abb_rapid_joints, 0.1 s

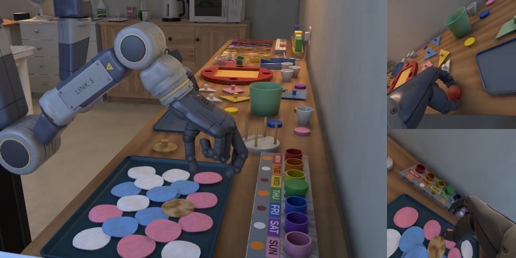R joints -7 22 7 104 -2 -88 -2, 521 -190 83, 0 0 -100, 100 0 0, 48, tips 15 16 125, 23 78 125, 6 78 125, -10 41 66, -21 39 60. L joints 87 -1 -27 114 23 -83 -37, 316 445 15, 0 0 -100, -94 -34 0, 37, tips 15 -19 125, 24 -72 126, 6 -72 125, -10 -41 66, -21 -39 59. Torso joints 546. Base. Camera 621 -814 384, -19 92 -35, 98 21 -1
T_ROB_R: MoveAbsJ [-6.8,22.0,7.4,103.5,-2.2,-88.3,-1.6], vmax, fine, tool0;
T_ROB_R: g_MoveTo 47.6;
T_ROB_R: Set_thumb [15.0,15.6,124.6];
T_ROB_R: Set_index [23.5,78.2,125.4];
T_ROB_R: Set_middle [5.9,78.2,125.2];
T_ROB_R: Set_ring [-9.9,40.7,65.8];
T_ROB_R: Set_little [-21.0,39.4,59.5];
T_ROB_L: MoveAbsJ [87.3,-1.4,-27.1,114.1,22.6,-83.4,-36.9], vmax, fine, tool0;
T_ROB_L: g_MoveTo 37.3;
T_ROB_L: Set_thumb [15.0,-19.4,124.5];
T_ROB_L: Set_index [24.3,-71.6,126.0];
T_ROB_L: Set_middle [6.2,-71.7,125.4];
T_ROB_L: Set_ring [-9.8,-40.6,65.7];
T_ROB_L: Set_little [-21.3,-39.1,59.2];
Set_torso [545.9];
Set_base [0.0,0.0,0.0];

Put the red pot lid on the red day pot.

T_ROB_R: g_MoveTo 48.0;
T_ROB_R: Set_thumb [15.0,15.7,124.6];
T_ROB_R: Set_index [23.5,78.3,125.3];
T_ROB_R: Set_middle [6.0,78.1,125.3];
T_ROB_R: Set_little [-20.7,39.3,59.6];
T_ROB_L: MoveAbsJ [87.0,-1.1,-27.3,114.8,22.4,-84.1,-36.1], vmax, fine, tool0;
T_ROB_L: g_MoveTo 22.3;
T_ROB_L: Set_thumb [15.5,-23.8,124.0];
T_ROB_L: Set_index [24.1,-67.5,125.8];
T_ROB_L: Set_middle [6.2,-70.2,124.9];
T_ROB_L: Set_ring [-9.9,-40.6,65.0];
T_ROB_L: Set_little [-21.0,-38.9,58.6];
Set_base [-0.1,0.2,0.0];
